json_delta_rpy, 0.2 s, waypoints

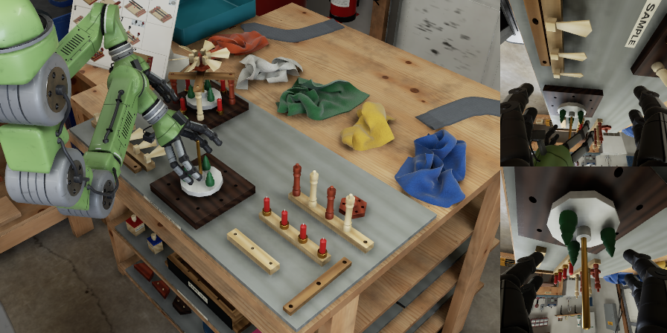R 476 -98 981, 33 -58 -75, 87 49 1, 106, tips 18 -61 148, 18 61 149, -18 66 147, -18 -67 147. L 492 141 1007, 4 -50 -87, 100 9 0, 126, tips 18 74 147, 18 -74 147, -18 -74 147, -18 74 147. Base. Camera -177 -999 1885, 51 57 -64, 73 -68 -2

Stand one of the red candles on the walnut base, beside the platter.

{"right": {"position": {"x": -0.3, "y": -0.2, "z": 14.0}, "rotation": {"roll": -0.3, "pitch": 0.1, "yaw": 0.7}, "grip": 0.93, "thumb": {"thumb_x": 0.0, "thumb_y": -5.7, "thumb_z": -1.0}, "index": {"index_x": 0.0, "index_y": 5.4, "index_z": -1.4}, "middle": {"middle_x": 0.0, "middle_y": 0.3, "middle_z": -0.1}, "ring": {"ring_x": 0.0, "ring_y": -0.1, "ring_z": -0.1}}, "left": {"position": {"x": -0.2, "y": 0.2, "z": 0.5}, "rotation": {"roll": 0.1, "pitch": -0.1, "yaw": 0.0}, "thumb": {"thumb_x": 0.0, "thumb_y": 0.1, "thumb_z": 0.0}, "ring": {"ring_x": 0.0, "ring_y": 0.1, "ring_z": 0.0}}, "base": {"forward": 0.5, "left": 0.0, "turn_left": 0.0}}
